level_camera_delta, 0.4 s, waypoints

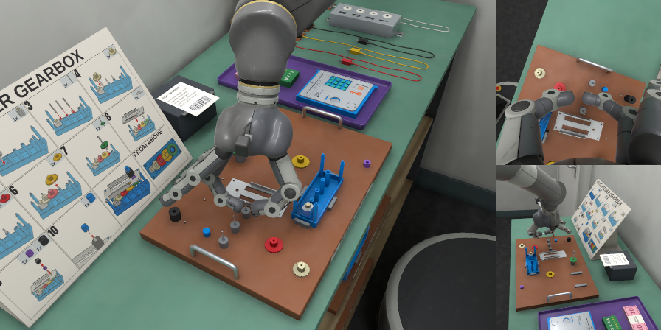R -26 532 441, -13 91 -39, -97 -3 25, 12, tips 0 -19 158, 30 122 159, 0 16 160, -30 124 157. Camera 624, -3 70 71, 100 5 0

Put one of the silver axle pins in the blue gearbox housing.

R457517485483555515501t500500500i500503497m500500500r500500500
